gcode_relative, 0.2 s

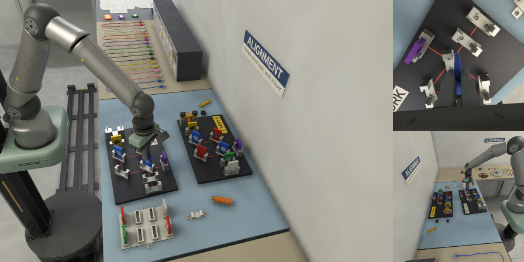R 455 -273 123, 1 -1 -100, -71 -71 0, 7. Base. Camera 400 -961 869, 24 70 -67, 96 -27 7

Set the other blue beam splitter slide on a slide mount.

G91 G1 X1.6 Y17.9 Z-9.4 A-0.1 B0.1 C2.7 S0.0
